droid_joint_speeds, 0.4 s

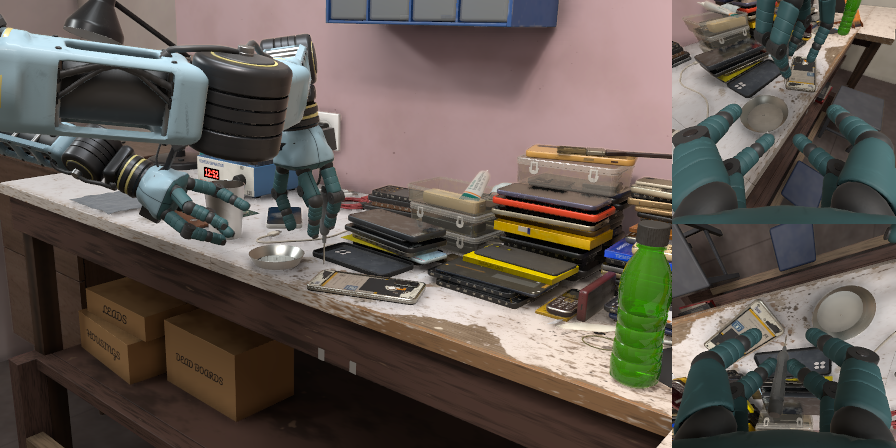R joints 80 30 -77 76 -109 95 145, 579 -176 793, 10 -10 -99, 20 98 -8, 44, tips 19 -30 131, 19 30 131, -19 9 129, -19 -14 131. L joints 61 37 -86 108 -154 25 -48, 514 -62 777, 52 -74 -43, -82 -57 0, 87, tips 19 52 131, 19 -51 131, -19 -18 131, -19 18 131. Torso joints 540. Camera -100 -897 1070, 68 68 -27, 71 -71 1

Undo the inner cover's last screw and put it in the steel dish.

[0.00, -0.10, 0.02, -0.15, -0.01, 0.06, 0.39, 0.61, 0.000, 0.000, 0.000, 0.000, 0.000, 0.000, 0.000, 0.000, 0.000, 0.000, 0.000, 0.000, 0.00, 0.00, 0.00, 0.00, 0.00, 0.00, 0.00, 0.23, 0.000, 0.000, 0.000, 0.000, 0.000, 0.000, 0.000, 0.000, 0.000, 0.000, 0.000, 0.000, 0.000]
